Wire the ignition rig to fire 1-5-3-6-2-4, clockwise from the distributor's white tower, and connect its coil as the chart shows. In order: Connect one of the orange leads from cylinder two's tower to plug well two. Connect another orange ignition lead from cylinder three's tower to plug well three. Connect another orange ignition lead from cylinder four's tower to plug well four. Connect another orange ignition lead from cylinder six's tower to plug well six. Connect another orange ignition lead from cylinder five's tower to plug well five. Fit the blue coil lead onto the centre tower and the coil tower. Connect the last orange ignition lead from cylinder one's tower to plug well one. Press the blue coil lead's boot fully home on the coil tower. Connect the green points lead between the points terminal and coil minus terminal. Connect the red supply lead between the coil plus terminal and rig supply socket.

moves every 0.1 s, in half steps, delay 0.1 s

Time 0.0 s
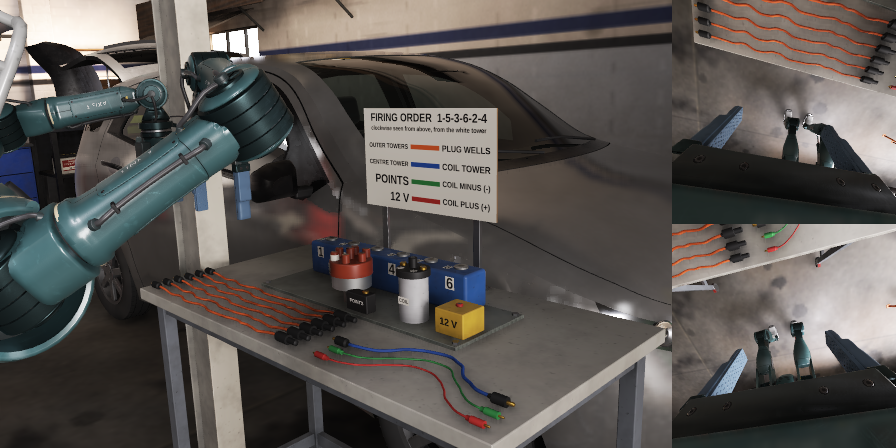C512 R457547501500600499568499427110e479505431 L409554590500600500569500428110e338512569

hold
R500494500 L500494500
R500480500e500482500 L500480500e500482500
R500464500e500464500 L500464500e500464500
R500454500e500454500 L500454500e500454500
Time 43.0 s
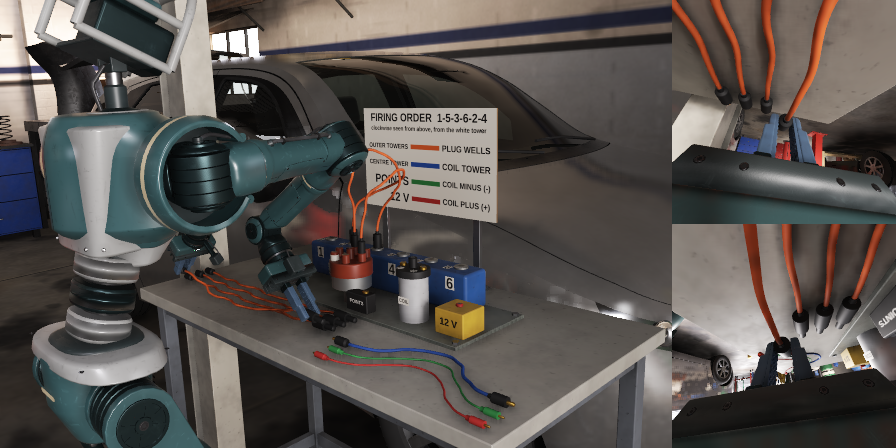C512 R488611564541581458575496566019e509523544 L399611660462580545428504431017e354534650

R545438499545510531500e581434375 L594446425467486456500e497476500
R548438502546510532500e570448360 L599446422465486454500e502476501
R548436502548510531500e558464347 L600446420465488452500e503482500
R550434501548510531500 L602446419465486452500
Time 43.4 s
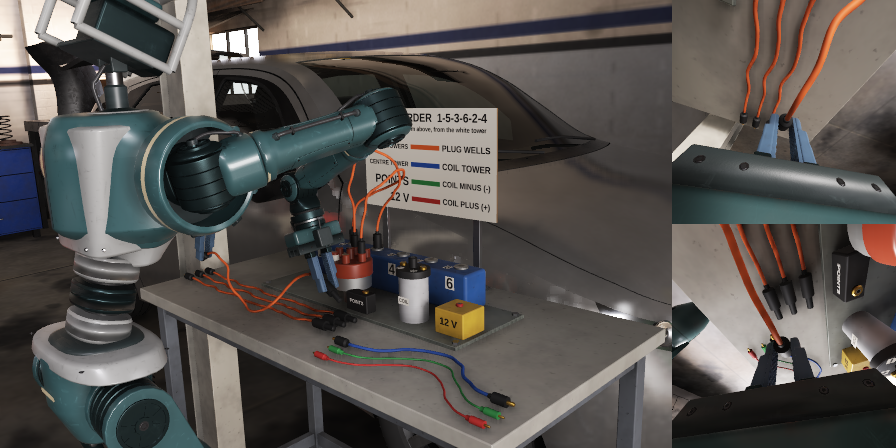C512 R498597564517598488581493558019e525512513 L420599643490597521437509423017e355529650

R548436502545510531500 L600444420465486452500
R550434503548510531500 L603442420465486452500
R548432502546510529500 L602442422465486452500
R551428502548510531500 L602440422465486452500e516494503
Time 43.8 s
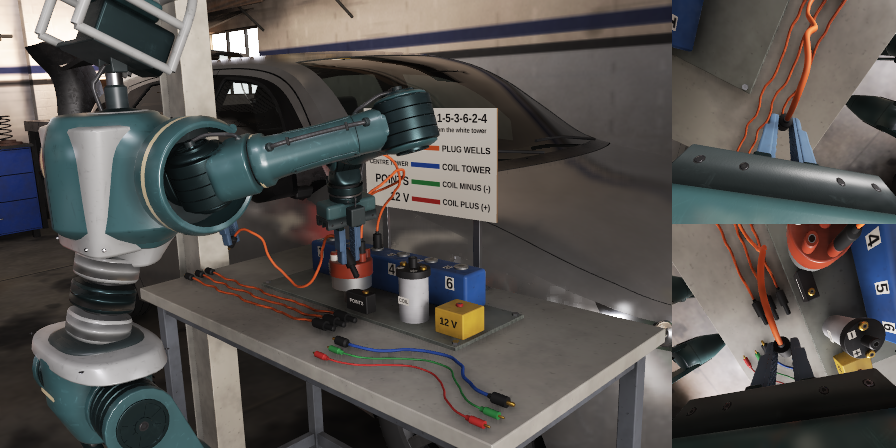C512 R508583564495597523587493549019e528514480 L442586626524597496449509415017e357528650

R553428503546510532500e481528394 L602436422465486452500
R559434514545510531500 L600438427468486454500
R571436534545510528500 L597442433470484458500
R581458559536508523500 L591452444476480466500
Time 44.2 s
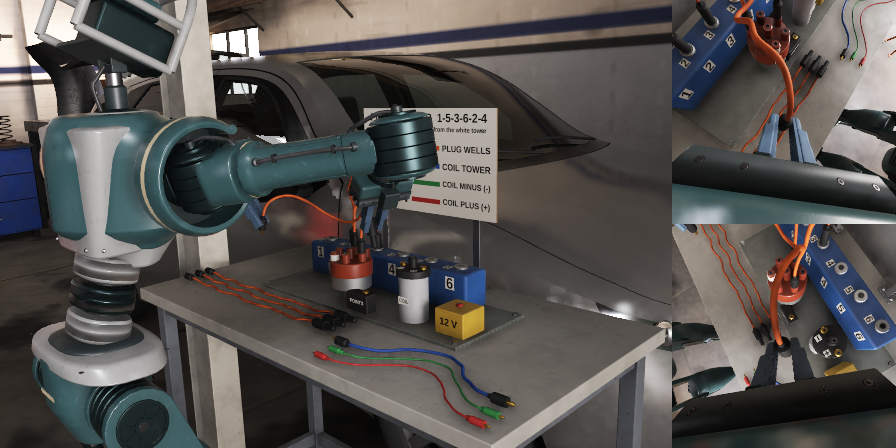C512 R522568568477580555592498540019e525521463 L463573610555581479461503408017e364528652

R587482580524506515500 L582462457486476477500
R582504595512504508500e525506593 L573474468493472486500
R574518598e521504608 L565484477498470493500
R558528598501500498500e514514612 L563492483500472497500
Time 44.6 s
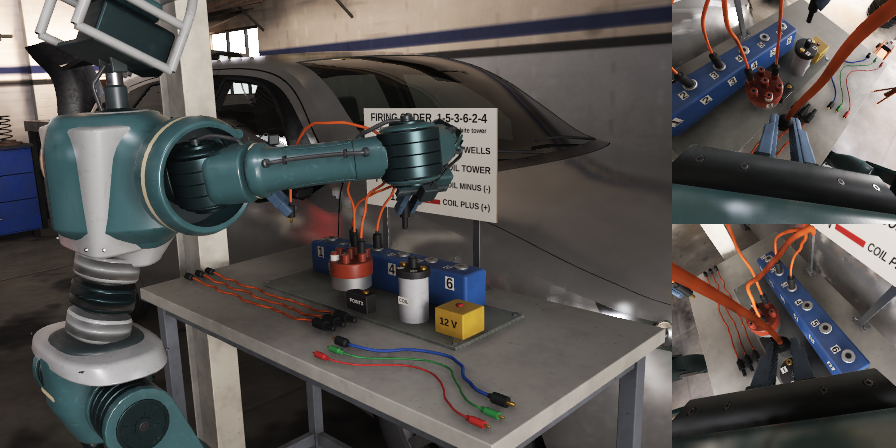C512 R540567587473572564593501538019e530523481 L479566602568572486480500402017e380527653

R540534595e505520607 L561502487500476500500
R516540588e499520599 L560514488500482500500
R497542580e492520580 L555528492500486500500
R484544568e491522569 L548536496
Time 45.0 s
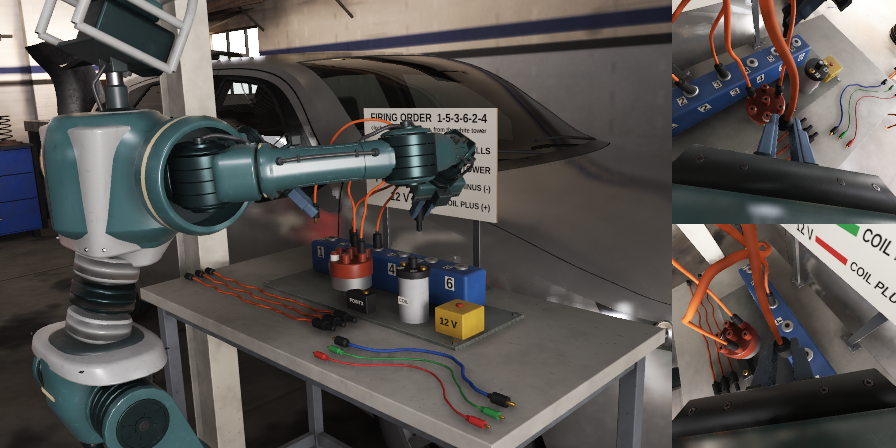C512 R545575606473571565593500538019e530528502 L492569599569572496495500400017e397529650

R476542561e489518559 L545540499501498498500
R473542556 L544544498
R476536553 L541542498
R482528540 L533532499
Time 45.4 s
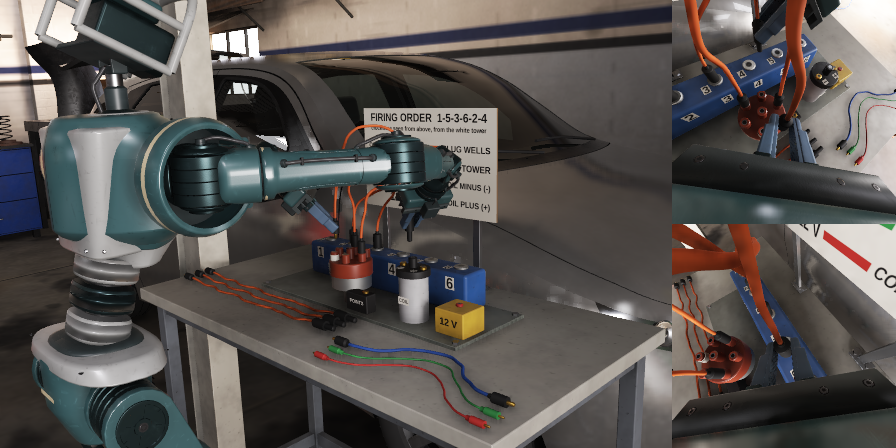C512 R540583618473572565593500538019e527532514 L502578599569572497496500400017e405534647

R485520527 L523524501
R492510512 L510512501
L503504500
hold
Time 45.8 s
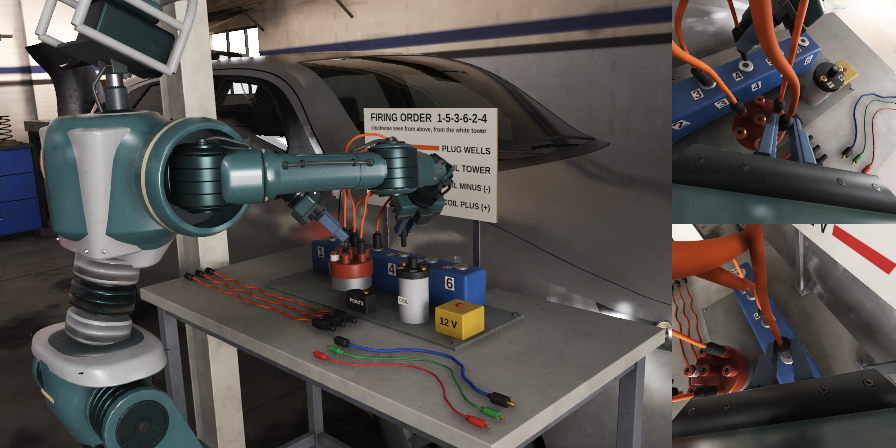C512 R539586622474572565593500538019e525534518 L505581599569572497496500400017e407537646

hold
R497506503500500503500 L500510500497500500500
R495512506 L502518501496500499500
R495512506502500501500 L502514501
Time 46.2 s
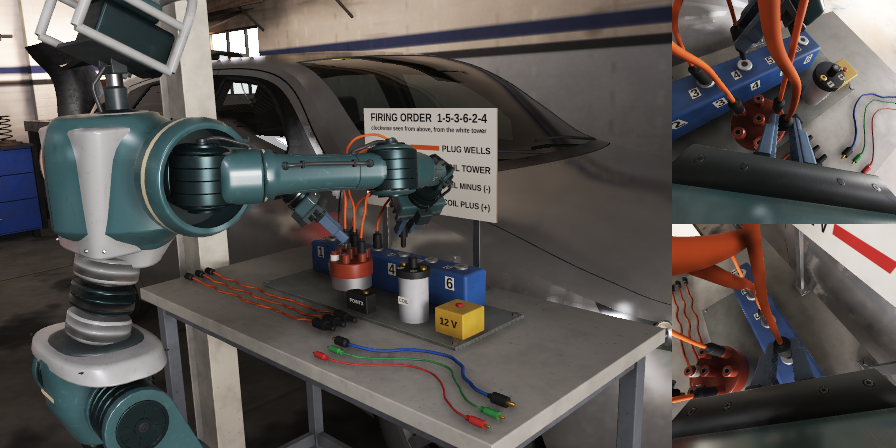C512 R538587623473571565593501538019e525535519 L506584599570572496495499400017e407538646

R499512502 L502508501
R498524499 L500516500
R500534500 L500528500
R500526500 L500522500e503506497
